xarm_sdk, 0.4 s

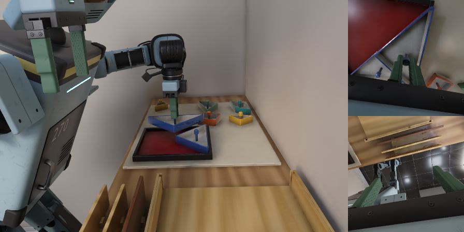R 281 -329 1231, 0 0 -100, 0 -100 0, 110. L 395 187 990, 0 0 -100, 10 100 0, 14. Base. Camera 485 -786 1315, -9 94 -32, 100 7 -6
right.set_servo_cartesian([280.8, -328.6, 1231.0, -180.0, -0.1, -0.1])
right.set_gripper_position(850)
left.set_servo_cartesian([395.3, 186.8, 990.0, 179.9, -0.1, 174.4])
left.set_gripper_position(110)
base.move(0.0, 0.0, 0.0)

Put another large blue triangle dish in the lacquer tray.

right.set_servo_cartesian([280.9, -328.7, 1230.9, -180.0, -0.1, -0.1])
left.set_servo_cartesian([396.2, 185.8, 957.6, 179.8, -0.1, 174.3])
left.set_gripper_position(64)
base.move(0.0, 0.2, 0.0)
